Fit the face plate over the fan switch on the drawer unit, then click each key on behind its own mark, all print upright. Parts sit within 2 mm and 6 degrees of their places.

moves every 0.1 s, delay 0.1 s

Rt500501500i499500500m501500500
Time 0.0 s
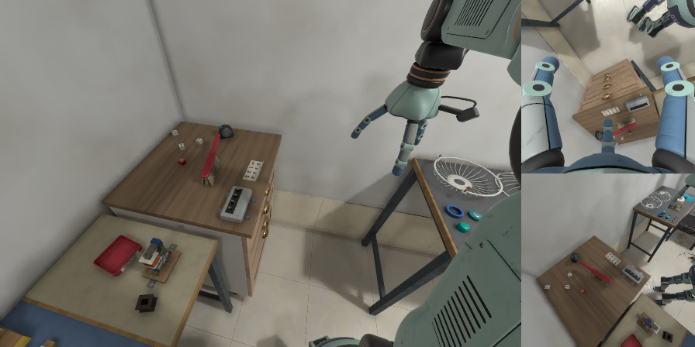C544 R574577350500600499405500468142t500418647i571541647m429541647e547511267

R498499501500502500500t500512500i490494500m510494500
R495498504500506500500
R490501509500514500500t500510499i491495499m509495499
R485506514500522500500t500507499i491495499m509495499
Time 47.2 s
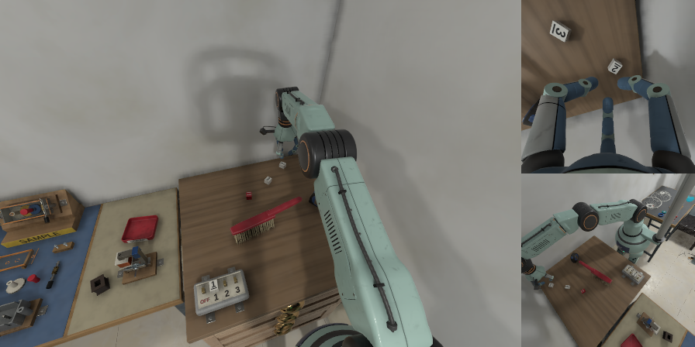C544 R524648431505600508552491585037t500473647i523513646m477513646e533577340

R499524510503502499500
R499516505
R500506502501500500500
hold
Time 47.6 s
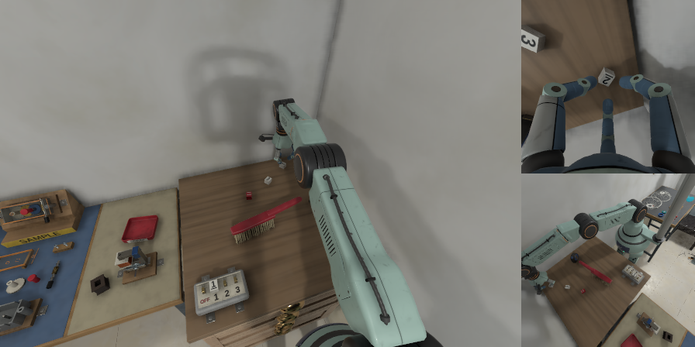C544 R523656434507599510553488584039t500473647i524514646m476513646e532585342

R500499500
hold
hold
hold
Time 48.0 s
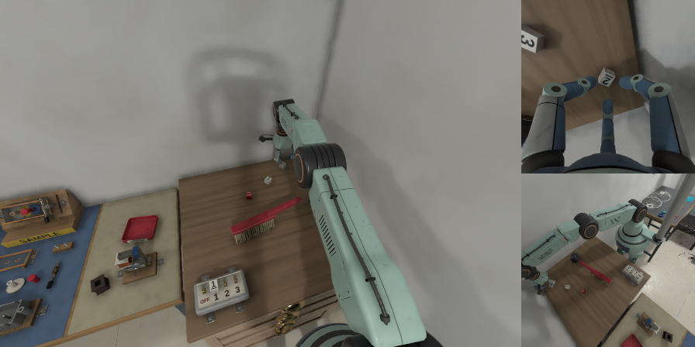C544 R523656434507599510553488584039t500473647i524514646m476513646e532584342

R500508499
R500516498500501500500
R500518499
R500516500t500506500i496498500m505498500
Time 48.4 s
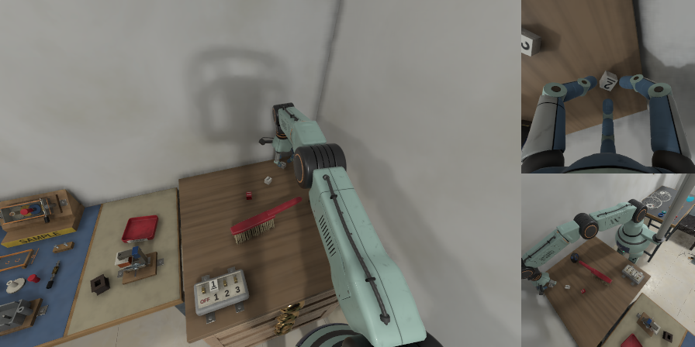C544 R524661433507599510554488583039t500473647i524514646m476513646e532585342

R500512500t500512500i491494500m510495500
R500508500t500512500i491494500m510494500
R500504500t500506500i494497500m501499500
Rt500501499i497499499m503499498
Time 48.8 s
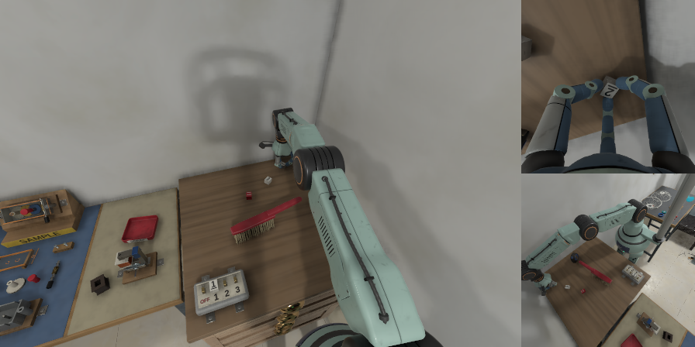C544 R524664434507599511554487583024t500484647i519510647m481510647e532586343

Rt500504497i491496496m510495495
Rt500509495i486492493m516492493
Rt500511494i483491491m518491491
Rt500510495
hold
Rt500509496
Ri483493492
hold
R500501499
R499496496500498500500
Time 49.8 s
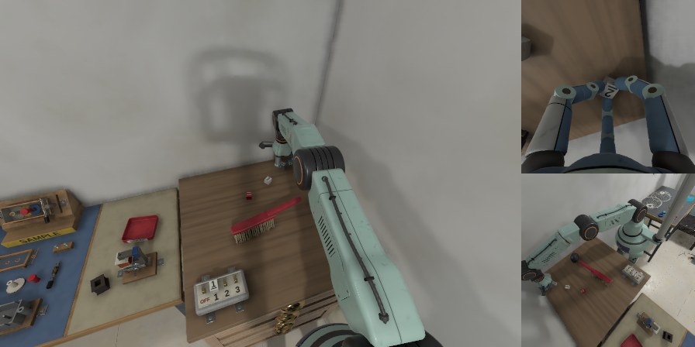C544 R524665434507599510554487583021t500486645i518509646m482509646e532586342

R497490492500495500500
R493483482500490500500
R489480471500485500500
R485479461500480500500
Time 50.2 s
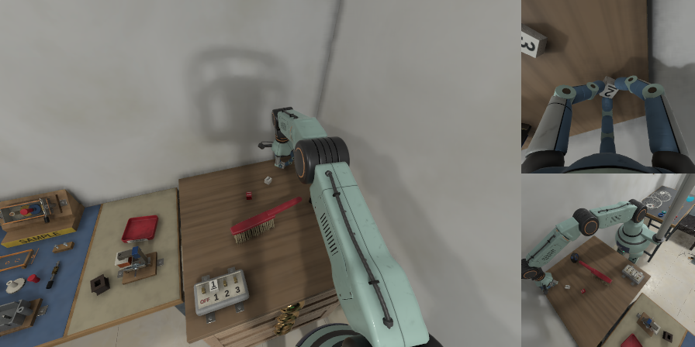C544 R521660428506599511544487589021t500486645i518509646m482509646e531569337

R483481454500476500500m518493492
R483483451500475500500
R482484450500474500500
R482486450500474500500
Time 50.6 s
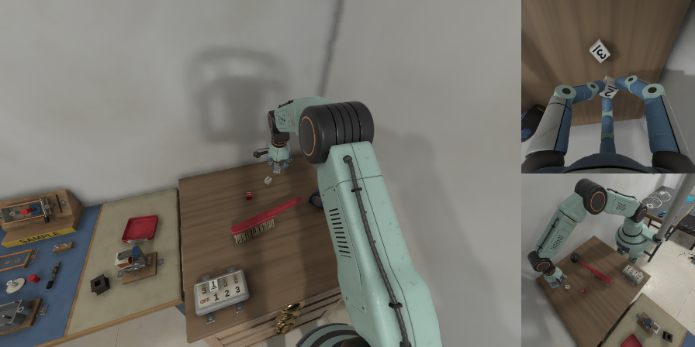C544 R514651408501599514511486598021t500486645i518509646m482509646e529545323

R482488450499474500500
R482488450499473501500
R482489451499474501500
R482490450499474500500i483494492m519493491
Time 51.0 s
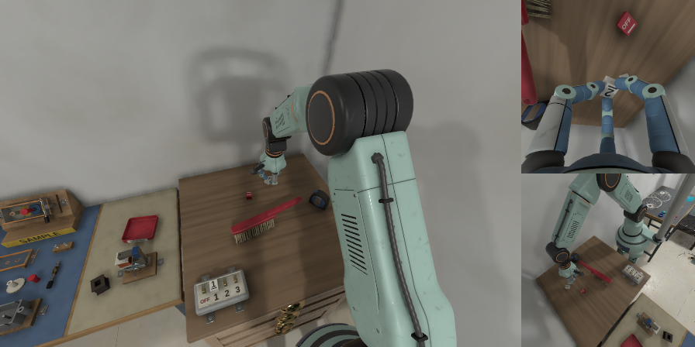C544 R506646387495599514472485595021t500486645i518509646m482509646e529531308

R481491450499474500500
R481492450499473500500
R482492450499473501500
R482493451499473501500
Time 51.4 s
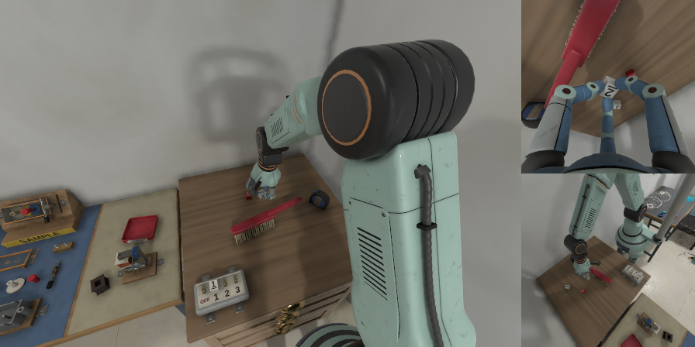C544 R498642365490599511437485576021t500486645i518509646m482509646e529522295

R481494451499473501500
R481495450499474500500
R481496450499474500500
R481498451499473501500
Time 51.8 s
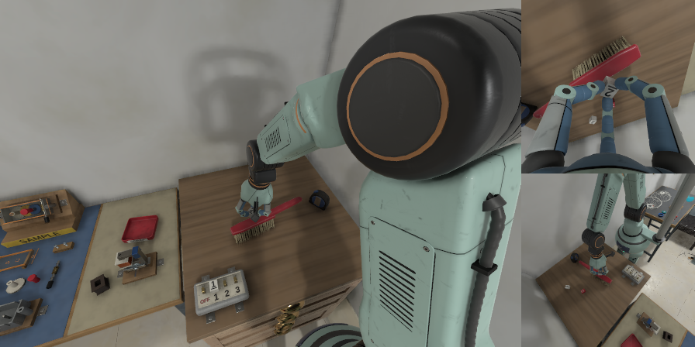C544 R490639343486599506412484545021t500486645i518509646m482509646e530516283

R480499450499473501500
R480501451499473501500
R480504450499473501500
R481509451499473501500
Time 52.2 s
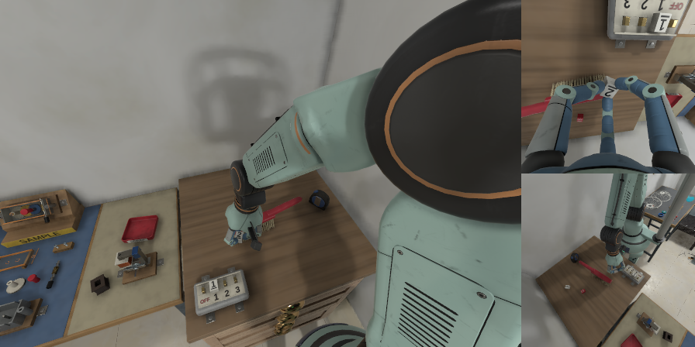C544 R482639321483599500402483507021t500486645i518509646m482509646e530513274

R482514454499475501500
R485519463499480500500t500508496i482495492m520494490
R489522475499486500500
R494518487499493500500
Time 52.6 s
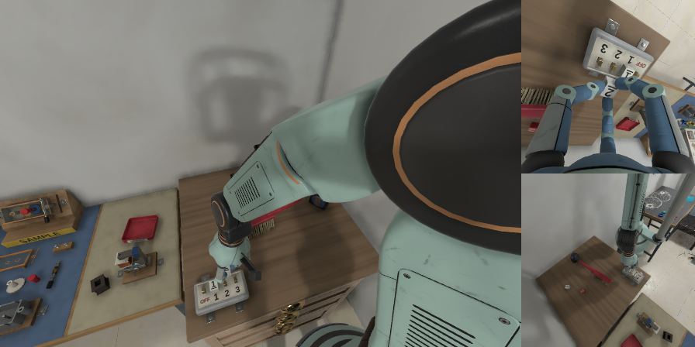C544 R475645303484599494405483474021t500486645i518509646m482509646e525515274

R498512496
R500505499
R500502500499500501500
hold
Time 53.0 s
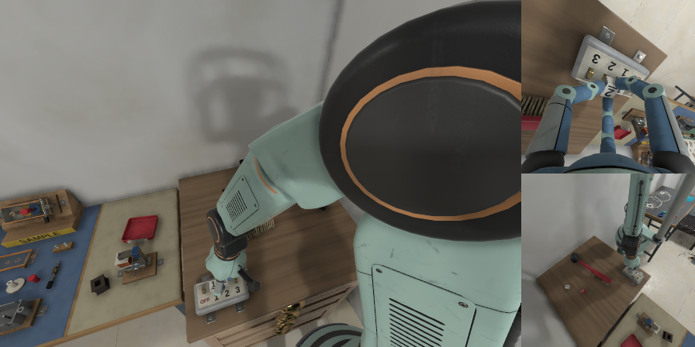C544 R474650301484598493406483471021t500486645i518510646m482510646e523516276

R500500500500500500500
hold
hold
hold
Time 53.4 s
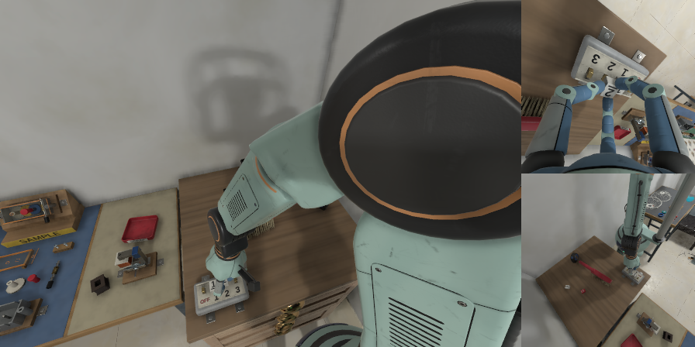C544 R474650301484598492406482471021t500486645i518510646m482510646e523516276

R500503501502500499500
R500505501503500499500
R500506501
R501507500
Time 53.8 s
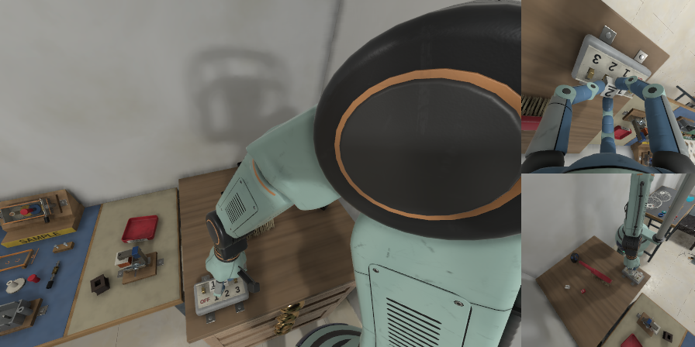C544 R474651301485599495406484470021t500486645i518510646m482510646e521516277

R501507500
R500507500
R500505500
hold
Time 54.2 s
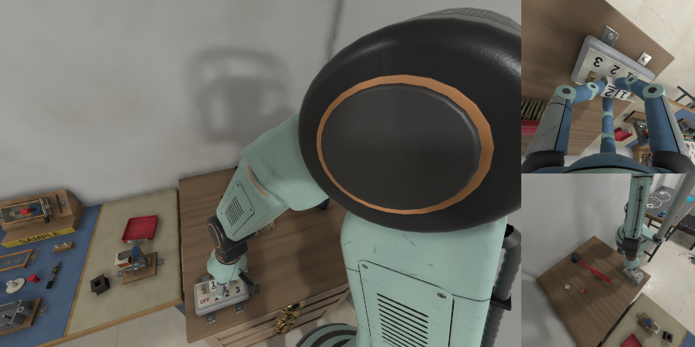C544 R474654301485599495406484470021t500486645i518510646m482509646e519517278

Rt500507497m520493490
hold
Rt500510495i478493489m524491487
R500501500501501499500t500519489i468487479m533486477
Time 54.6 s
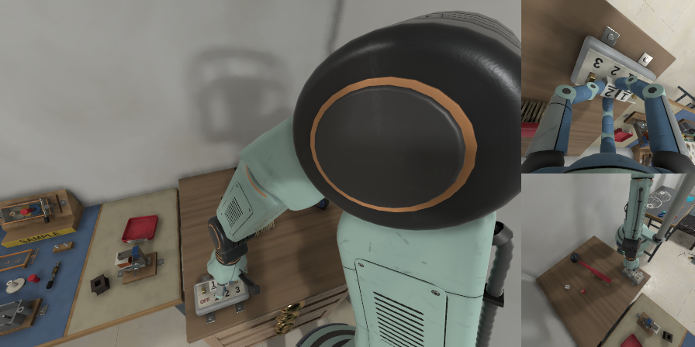C544 R474655301485599495406484470021t500486645i518510646m482509646e520517278

R500502500t500521487i465485476m536484473
R499504500i465485475
R500505500m536484473
R500506500i465485475
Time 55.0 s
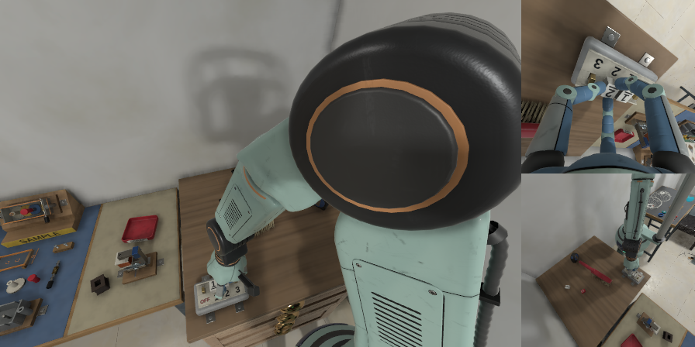C544 R474655301486599496406485471019t500488644i518509646m483509646e518518279

R499508500
R499507500
R499507500t500521487i467482477m533482476
hold
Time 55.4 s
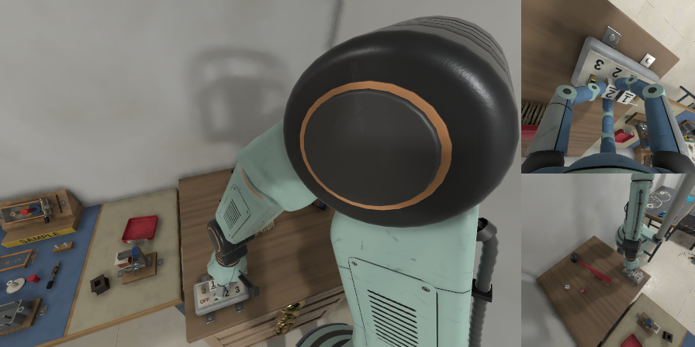C544 R474656302485599496406485471018t500489644i518509645m483509645e518518279

hold
R499502500
R499497500
hold
R500498500
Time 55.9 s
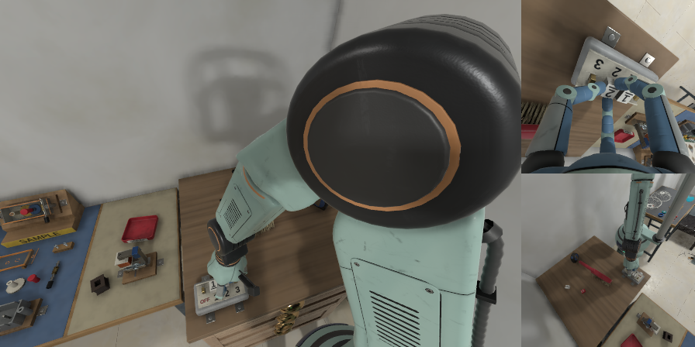C544 R474655301486599496406485471018t500488644i518508646m483508646e519518279

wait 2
R500500500t500512493i482491490m518490490
R499502500t500501500i499500500m501500500
Rt500498500i502501500m498501500
Rt500496500i503502500m497502500
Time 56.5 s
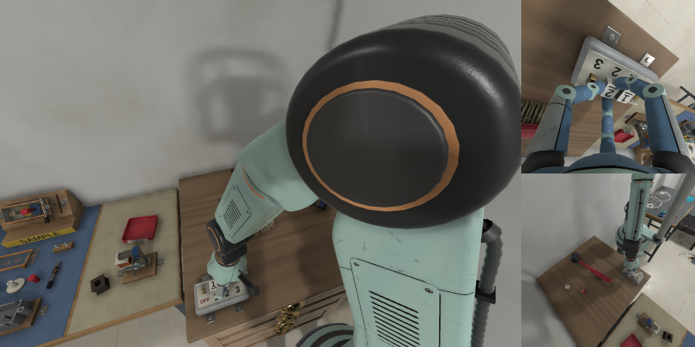C544 R474656301485599496406485471023t500486645i520509646m481509646e518518279

Rt500490500i505504500m494504500
R500501500t500488501i506505500m494505500
R501497500t500488502i503503501m498503501
R502492500t500487503i500501500
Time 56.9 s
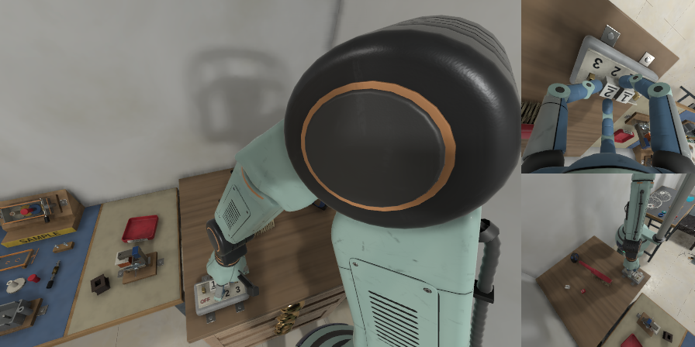C544 R474655301485599496406485471036t500480644i525514646m476514646e519517279

R502487500t500487503i498500500m501500500
R501484501t500489503i499500500
R503480509500502500500t500499501
R506477520500505500500t500504500m499500500
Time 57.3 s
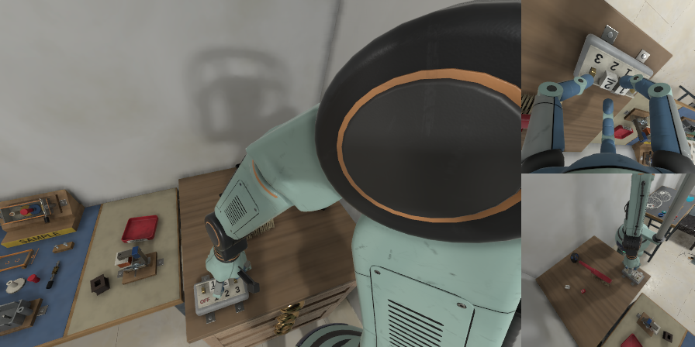C544 R475648303485599496405485472043t500467647i524514646m477513646e524515275

R511479536501509499500t500505499
R515483549501512498500
R517488555501513498500
R517493556501513498500
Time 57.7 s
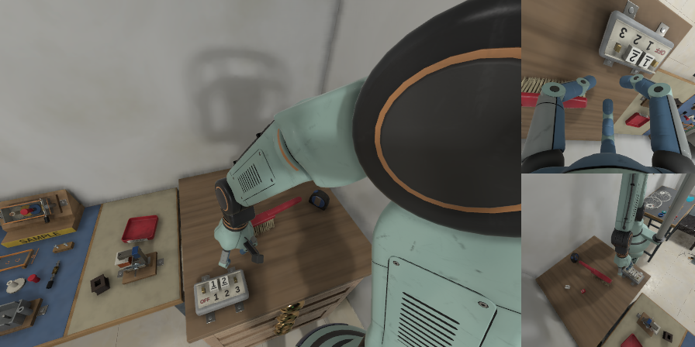C544 R481641322486599499402487487040t500471646i524514646m476513646e528515277

R517497555501514498500
R517499556501514498500
R517500556501513498500
R517502556502513498500
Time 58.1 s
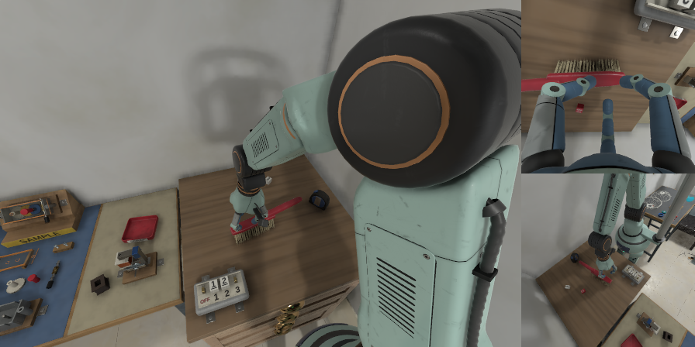C544 R488640346489599502401489507040t500472646i524514646m476513646e527519288

R517503555502514497500
R517504556501514497500
R516506556501513498500
R516508555501513498500
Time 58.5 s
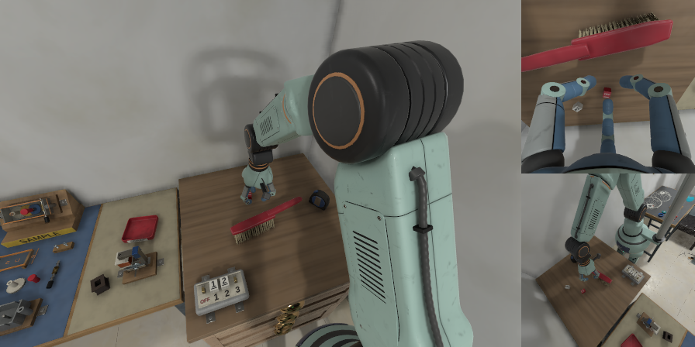C544 R496641371493600504404492527040t500472646i524514646m476513646e526527303

R516510554501514498500
R517512555501514498500
R516515555501513498500
R514518551501512498500
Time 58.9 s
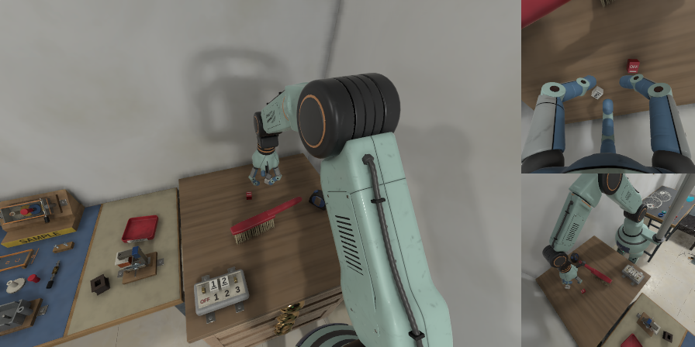C544 R503646395497600505411495546040t500472646i524514646m476513646e526541318

R512521541501510499500
R509521529501507499500
R504517516501504499500
R501512507
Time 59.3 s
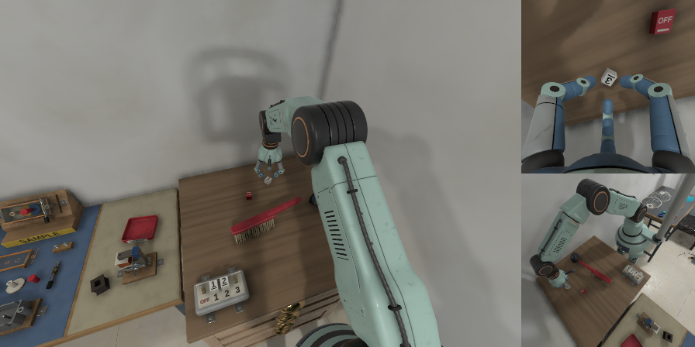C544 R507655408500600506417497556040t500472646i524514646m476513646e526554328

hold
hold
hold
hold
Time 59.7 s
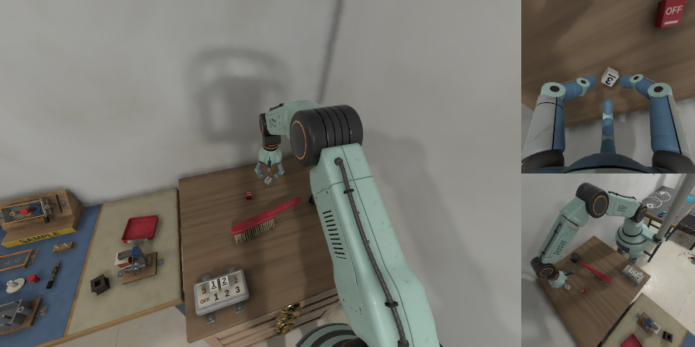C544 R507656409500600506417496556040t500472646i524514646m476513646e526554329

hold
R499507499
R499514499
R500517499
R500516500t500505500i495497500m505498500
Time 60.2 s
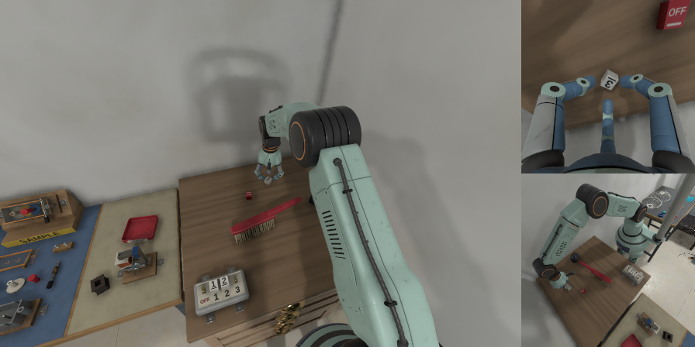C544 R507660408500600506417497556040t500472646i524514646m476513646e526556330

R500513500t500511500i490494500m510495500
R500508500t500511500i490494500m510494500
R500504500t500501499i499499499m501499499
Rt500500498i494498496m505498496
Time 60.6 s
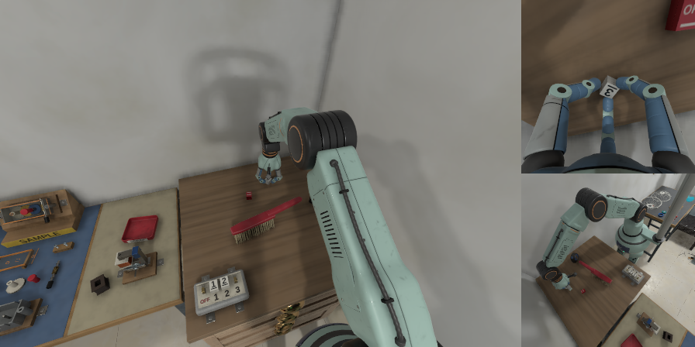C544 R507664408500600507417496556025t500482646i519510648m481510648e526558331

R501503499499500500500t500504496i488495493m512495493
Rt500509496i485492492m516492492
Rm515493493
hold
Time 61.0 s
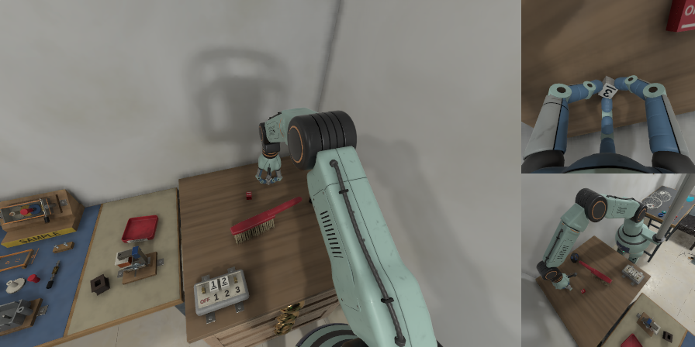C544 R507665408500600506417497556022t500484644i518508645m481508645e526558331

Rt500505498
hold
Ri485495494
Rm515495494
R500500500
R500494499500499500500i485495493m515495493
R499486497
R497476490500498500500
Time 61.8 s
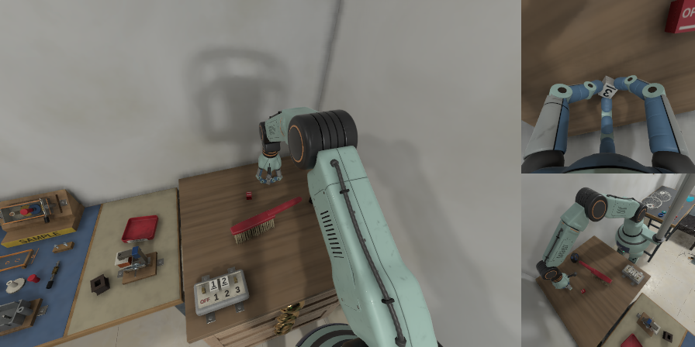C544 R507662407500600506417496555022t500483644i518508645m481508645e526556330

R495468481500495500500
R493466469500492501500
R490469458500490501500
R488473451500488501500m516496493
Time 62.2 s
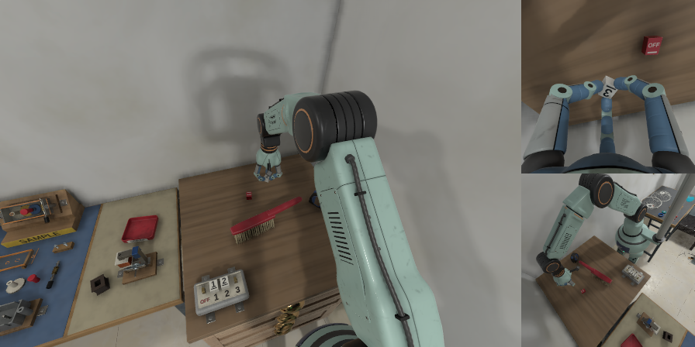C544 R504648395498600507411495546022t500483644i518508645m481508645e526541318

R487479448499487500500
R487484446499487500500i485496493
R487488445499487501500
R487491445499486501500
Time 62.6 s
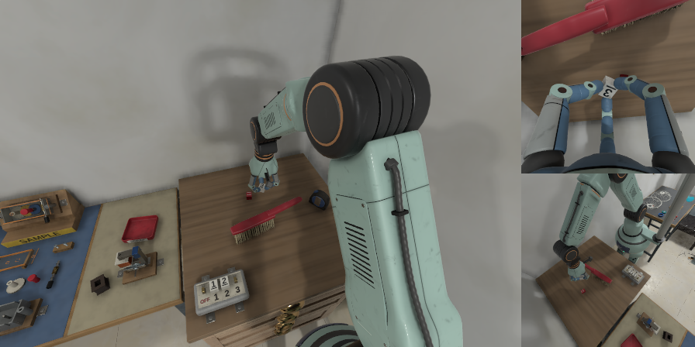C544 R498641372496600506404494528022t500484644i518508645m482508645e527527302

R487493444499486500500
R486495444499486500500i484496493
R486497444499486501500
R486499444499486501500
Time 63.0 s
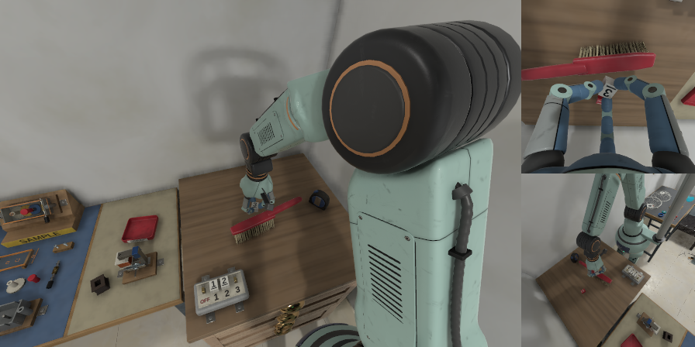C544 R492638347494600505400494507022t500484644i518508645m481508645e528518287

R486501445499486501500
R486504445498486501500
R486507444498486500500
R486511445499487500500
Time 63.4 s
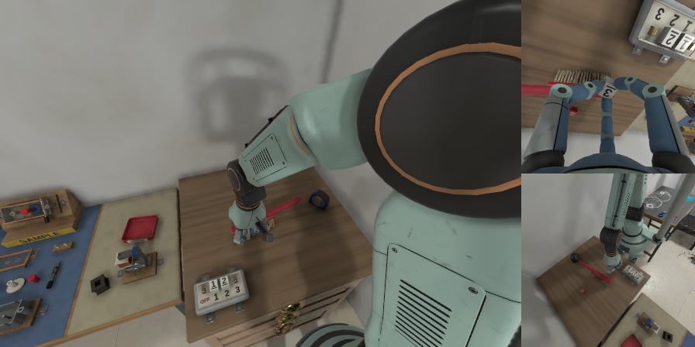C544 R486640323493600503401493486022t500484644i518508645m481508645e530514275

R487514448499487501500
R490518459499489501500
R492519471499493501500
R495516484499496501500m516496493
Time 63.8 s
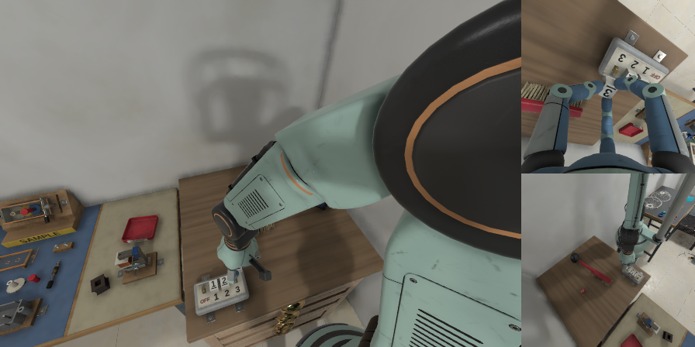C544 R482647305492600502405493471022t500484644i518508645m481508645e527514272

R498511494
Ri484497493
R500501500
hold
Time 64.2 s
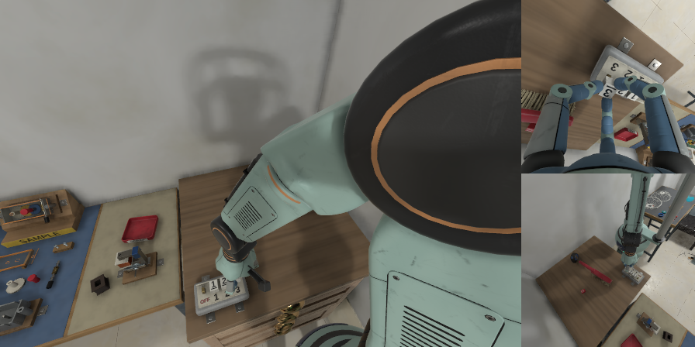C544 R482650303491600501405492469022t500484644i518508645m481508645e525514274

hold
hold
R498504501500500499500
R496507500501500498500
R497508500
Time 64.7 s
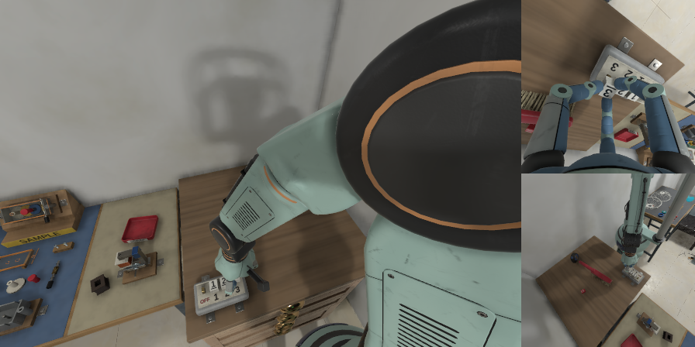C544 R481651303493600501405493470022t500484644i518508645m481508645e523515275

R499508500m516497493
R500508500
R500507500
R500505500
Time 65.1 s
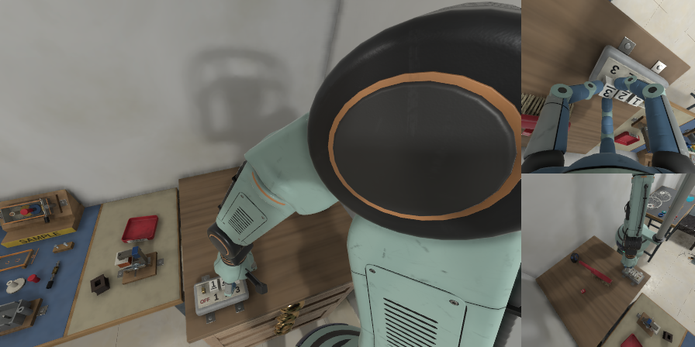C544 R480654303493600502405494469022t500484644i518508645m481508645e521516277

hold
Ri483497492
hold
Rt500507497i480494490m520495491
Rt500516491i471488481m530489481
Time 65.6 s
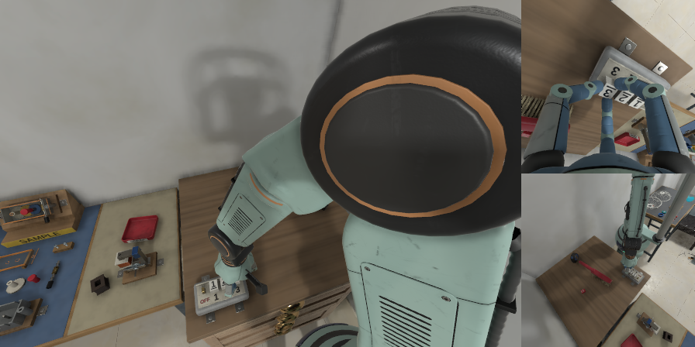C544 R481655303493600502405494469022t500484644i518508645m481509645e520517277

R500502499500501500500t500518489i467487477m533487478
R499504499m533487477
R499505500i467487477
R499507500t500516491
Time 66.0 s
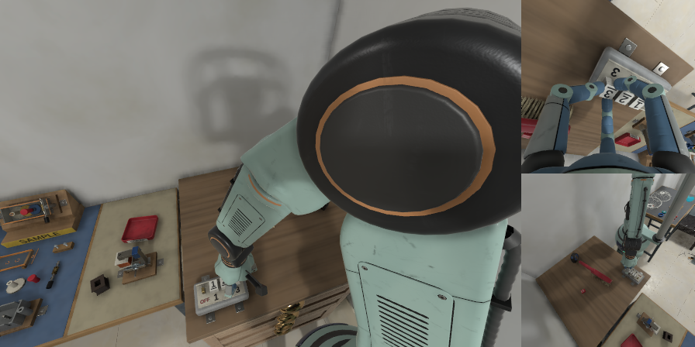C544 R481656303493600502405494470019t500486642i517508645m482508645e519517278

R499509500
Rt500516490i470484478m531484478
hold
hold
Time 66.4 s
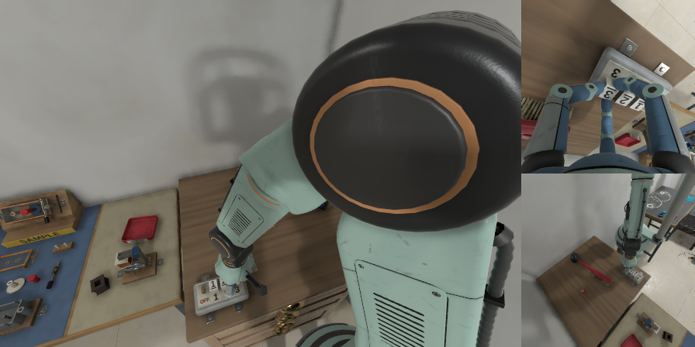C544 R480656303492600502405493470019t500485642i517507644m482507644e519517278

hold
R499502500
R499498500
R500498499
R500498499
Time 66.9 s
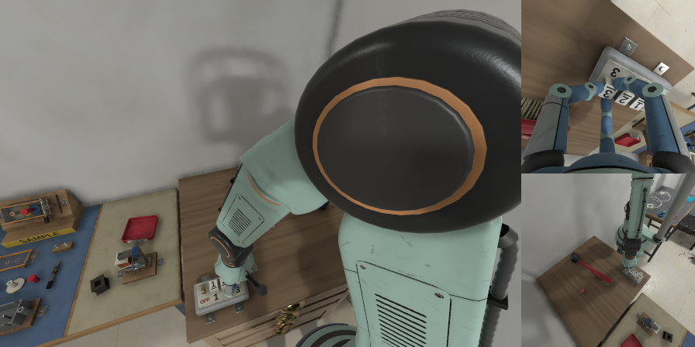C544 R481656303493600502405494470020t500485642i517506644m482506644e520517277

hold
hold
R500500500t500510495i483493491m517492491
R499501500t500501500i499500500m501500500
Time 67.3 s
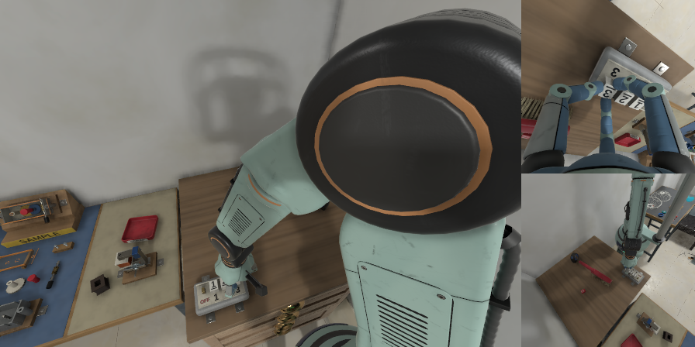C544 R481656303493600502405494470020t500484643i517506644m482507644e520517278

R499501500t500498500i502501500m498501500
Rt500497500i503502500m497502500
Ri502501500
hold
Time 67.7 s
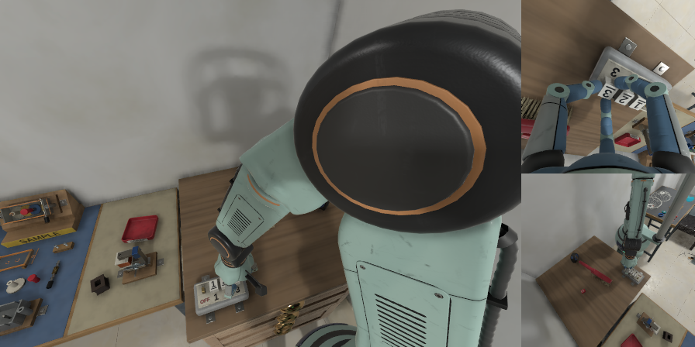C544 R480656303493600502405494470027t500481643i521508644m479508644e519517278

R500497500
R500492500
R500487499
R501483501t500499500i501501500
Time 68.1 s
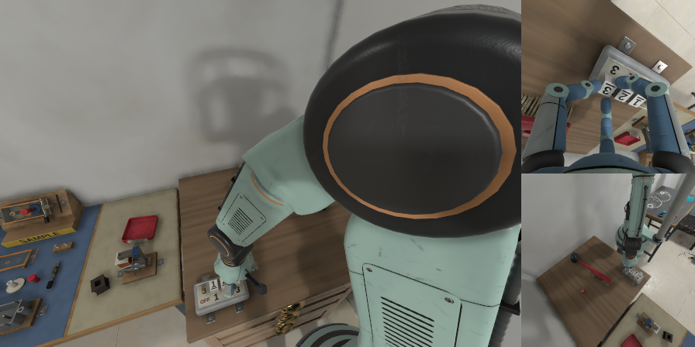C544 R480653303493600502405494470028t500480643i521508645m478509644e522516276

R501478509t500496502i502503501m499503501
R502475520499502499500t500494503i503504502m498504502
R503477536499503499500t500494503i502504502m498504502
R503482550499504499500t500496501i502503501m498503501
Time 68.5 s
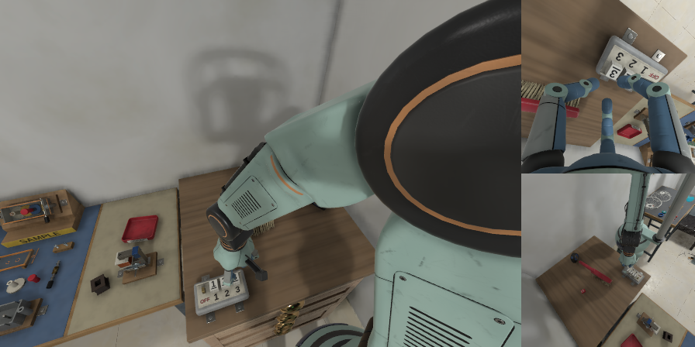C544 R481643312493600501404494472036t500475646i523512646m477512646e527514274

R504489557499505499500
R504494558499505499500t500498500
R505498558499505499500i500501500
R505501558499505498500i500501500
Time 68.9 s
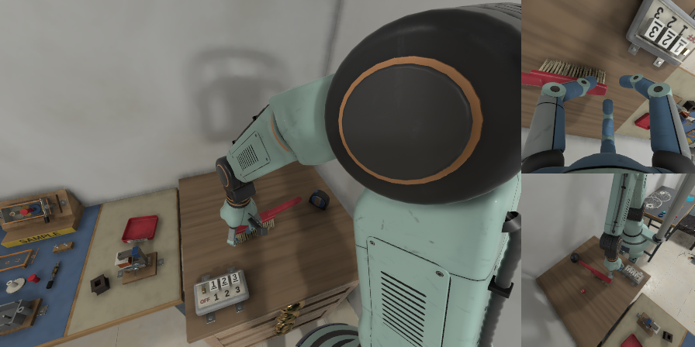C544 R483640337494600499402494480040t500472646i524513647m475514646e525518285

R504503558499505498500
R504506559499505499500
R505509557499505499500
R505512557499505499500
